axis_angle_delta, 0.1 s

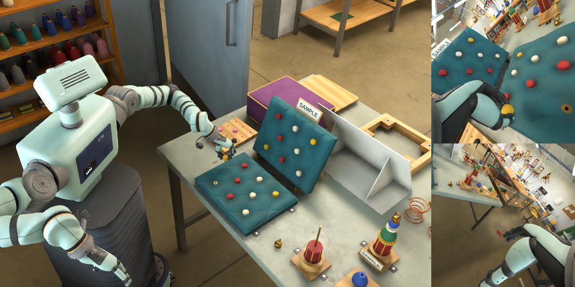R 403 -354 312, 0 0 -100, 100 0 0, 81, tips 13 -10 103, 18 89 104, 3 90 105. L 423 358 96, 1 1 -100, -92 -39 -1, 18, tips 13 -25 104, 18 -54 105, 3 -55 105. Base. Camera 863 -737 1255, -30 67 -68, 92 40 -1

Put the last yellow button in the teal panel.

right position: 0.0 0.0 0.0; rotation: 0.96 0.25 0.15 0.1
left position: -0.3 -4.9 -0.1; rotation: -0.04 0.11 -0.99 4.5; gripper: 0.3; thumb: 0.1 -0.9 -0.2; index: -0.1 0.5 -0.1; middle: 0.0 0.3 0.0
base: 0.0 0.0 0.0
